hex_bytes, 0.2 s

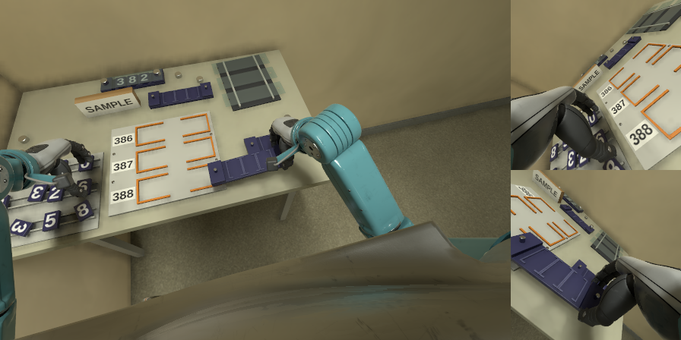R 61 478 302, -3 100 -3, -26 2 96, 52, tips 15 13 125, 21 79 126, 4 80 125. L -378 458 234, 0 100 0, 25 0 -97, 70, tips 15 -4 124, 21 -89 125, 4 -89 125. Base. Camera 556, 0 88 47, 100 0 0

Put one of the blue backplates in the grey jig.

AD685E7E58327DF8129D1800800800800800800800800800800800800800800800464800800800800800800800800800800800800
